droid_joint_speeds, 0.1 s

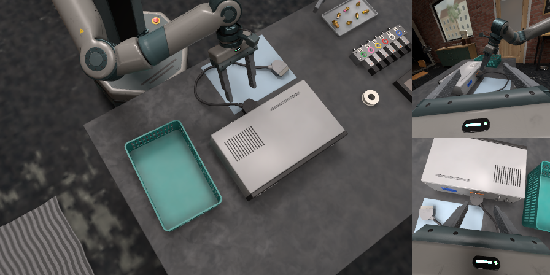R joints 68 17 -63 96 -141 102 70, 735 -66 118, 50 -8 -87, -15 -99 0, 76. L joints 32 36 -6 97 -69 71 -54, 654 214 237, 29 -95 -10, -96 -29 -4, 128. Torso joints 687. Camera 955 -480 974, -20 26 -95, 68 73 6

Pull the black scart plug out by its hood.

[0.11, -0.07, -0.18, -0.19, 0.08, -0.16, 0.05, 0.41, 0.00, 0.00, 0.00, 0.00, 0.00, 0.00, 0.01, 0.00, -0.003]
